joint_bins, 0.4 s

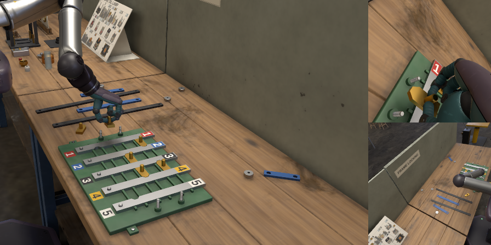R joints -14 79 -68 123 132 74 -125, 407 -238 77, -2 -16 -99, 100 0 -2, 1, tips 18 34 106, 18 56 108, 7 45 63, -10 42 56, -22 41 51. Torso joints 769. Base. Camera -24 -1387 702, 47 76 -45, 86 -51 5

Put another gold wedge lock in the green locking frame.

171 145 128 114 128 157 94 0 128 128 128 128 128 128 128 128 128 128 128 128 128 128 128 128 128 128 128
